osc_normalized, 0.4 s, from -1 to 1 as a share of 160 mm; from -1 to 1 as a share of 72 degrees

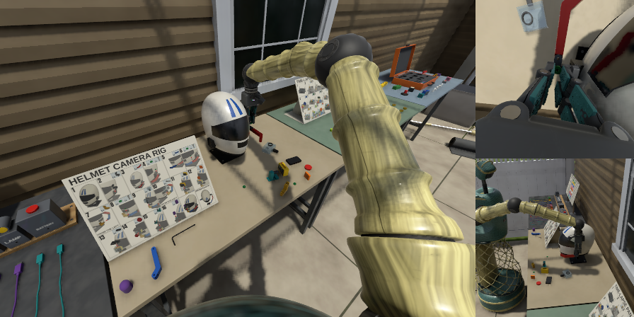R 984 -313 1001, 1 0 -100, -20 98 0, 12. Base. Head -15 40. Camera 133 -22 1483, 74 -19 -64, -26 -97 0

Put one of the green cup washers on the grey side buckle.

[-0.030, -0.013, -0.043, 0.000, 0.000, 0.000, 0.84, 0.000, 0.000, 0.000, 0.000, 0.000]
